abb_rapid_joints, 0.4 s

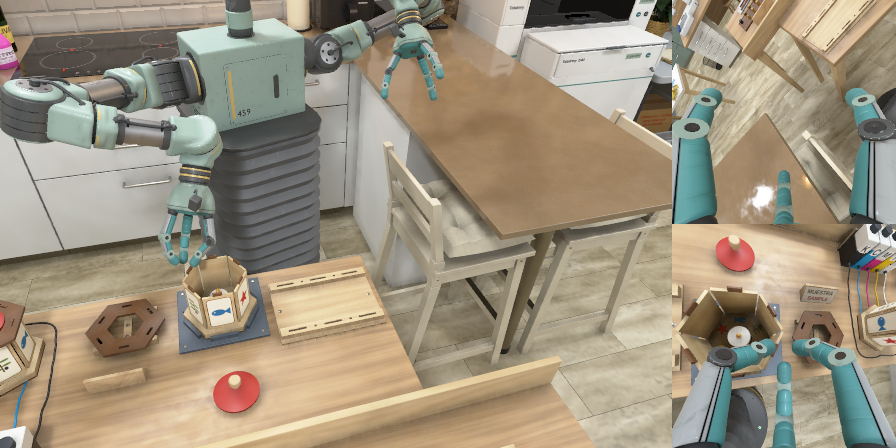R joints 115 51 -123 139 -156 115 4, 442 -322 143, 44 -41 -80, -69 -72 -1, 23, tips 0 -20 147, 16 10 146, -17 10 146. L joints 23 101 18 143 -101 82 -88, 357 309 337, 66 -23 -71, -49 -85 -18, 142, tips 0 82 147, 71 -41 147, -71 -41 147. Torso joints 369. Camera 1199 -444 808, -66 41 -63, 52 86 2
T_ROB_R: MoveAbsJ [115.5,50.6,-122.6,138.7,-155.5,114.5,3.6], vmax, fine, tool0;
T_ROB_R: g_MoveTo 23.2;
T_ROB_R: Set_thumb [0.0,-20.2,146.5];
T_ROB_R: Set_index [16.4,9.7,146.3];
T_ROB_R: Set_middle [-16.7,10.0,146.1];
T_ROB_L: MoveAbsJ [23.2,100.9,17.8,142.9,-101.3,82.1,-88.5], vmax, fine, tool0;
T_ROB_L: g_MoveTo 142.1;
T_ROB_L: Set_thumb [0.0,82.0,146.6];
T_ROB_L: Set_index [71.1,-41.0,146.5];
T_ROB_L: Set_middle [-71.1,-41.0,146.5];
Set_torso [369.5];

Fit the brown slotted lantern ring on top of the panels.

T_ROB_R: MoveAbsJ [121.3,70.2,-119.2,116.7,-124.1,100.3,-41.4], vmax, fine, tool0;
T_ROB_R: g_MoveTo 23.4;
T_ROB_R: Set_thumb [0.0,-20.1,146.5];
T_ROB_R: Set_index [16.7,10.0,146.1];
T_ROB_R: Set_middle [-16.4,9.4,145.6];
T_ROB_L: MoveAbsJ [23.1,101.0,17.8,142.8,-101.3,81.9,-88.5], vmax, fine, tool0;
